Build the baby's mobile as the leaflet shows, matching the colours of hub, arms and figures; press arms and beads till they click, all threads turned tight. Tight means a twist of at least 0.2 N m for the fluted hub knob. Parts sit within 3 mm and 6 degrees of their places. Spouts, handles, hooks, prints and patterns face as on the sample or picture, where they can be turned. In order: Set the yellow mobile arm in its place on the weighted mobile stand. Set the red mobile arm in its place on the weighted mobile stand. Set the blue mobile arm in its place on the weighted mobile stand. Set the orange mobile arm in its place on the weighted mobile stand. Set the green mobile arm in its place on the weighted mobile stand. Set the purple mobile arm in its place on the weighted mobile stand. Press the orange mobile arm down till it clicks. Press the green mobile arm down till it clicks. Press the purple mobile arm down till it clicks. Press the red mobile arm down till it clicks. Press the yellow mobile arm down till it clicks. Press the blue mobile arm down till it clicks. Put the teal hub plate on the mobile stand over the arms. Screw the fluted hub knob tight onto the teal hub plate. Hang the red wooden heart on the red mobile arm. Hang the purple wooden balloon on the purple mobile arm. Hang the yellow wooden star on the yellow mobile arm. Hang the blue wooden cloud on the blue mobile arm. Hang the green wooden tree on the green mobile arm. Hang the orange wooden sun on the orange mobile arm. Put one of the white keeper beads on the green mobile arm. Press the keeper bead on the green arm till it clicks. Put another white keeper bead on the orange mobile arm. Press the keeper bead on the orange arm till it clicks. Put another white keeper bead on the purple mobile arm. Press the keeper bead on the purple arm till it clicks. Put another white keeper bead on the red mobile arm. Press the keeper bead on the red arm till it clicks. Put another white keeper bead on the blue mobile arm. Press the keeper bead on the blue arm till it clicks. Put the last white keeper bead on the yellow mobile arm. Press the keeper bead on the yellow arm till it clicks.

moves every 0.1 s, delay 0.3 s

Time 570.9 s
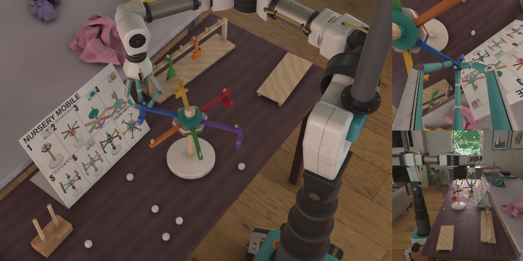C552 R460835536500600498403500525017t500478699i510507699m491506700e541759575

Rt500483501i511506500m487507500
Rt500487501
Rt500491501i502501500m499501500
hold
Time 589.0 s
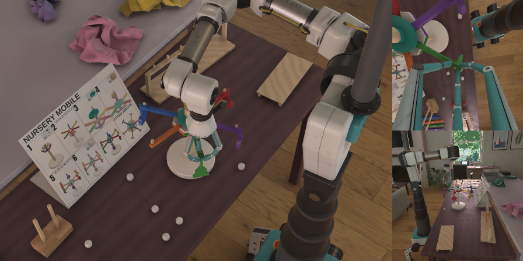C552 R505835486500600503522502402015t500478699i508506700m491505699e534746566

Rt500488501i512506499m489506500
Rt500483501i515508500m486508500
Rt500482501
Rt500486501
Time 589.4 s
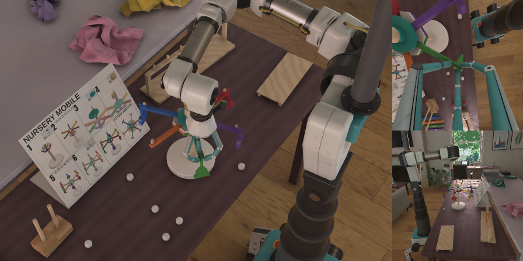C552 R505835486500600502522502402020t500478698i511507700m488507699e534746566

hold
hold
Rt500496501
hold
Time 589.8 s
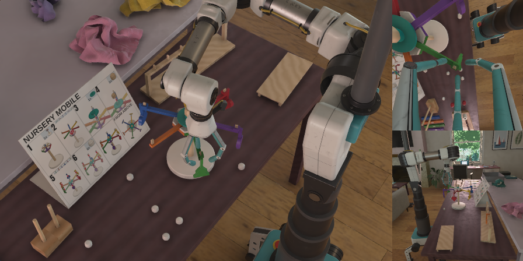C552 R505835486500600503522502402052t500461699i525515700m475515699e534746566

Rt500497502
Rt500498502
R501501499500500500500t500499501
Rt500499501
Rt500500501
hold
Rt500501500
Rt500502500
